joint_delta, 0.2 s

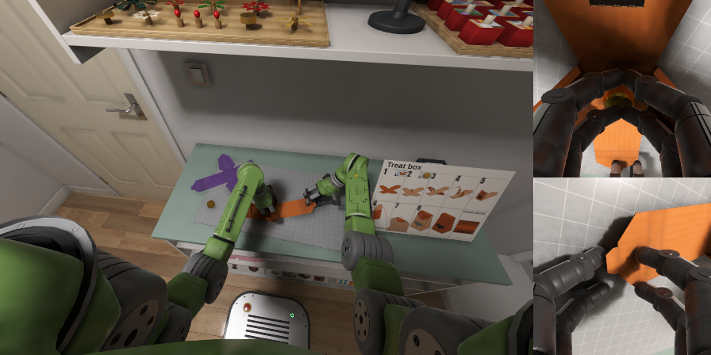R joints 4 15 32 45 162 126 29, 548 -123 829, -12 44 -89, -24 86 45, 24, tips 19 -20 147, 18 20 147, -18 20 146, -18 -20 147. L joints -12 -8 37 76 55 -121 -108, 485 54 834, 8 -25 -97, 96 28 0, 0, tips 18 6 147, 18 -6 147, -18 -6 146, -18 6 146. Torso joints 741. Base. Camera 105 10 1578, 58 9 -81, 15 -99 0

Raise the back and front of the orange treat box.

R469474517534453492533499t500500500i500500500m500500500r500500500 L499501496499497502500500t500494498i500507497m500506498r500494498 B500500500
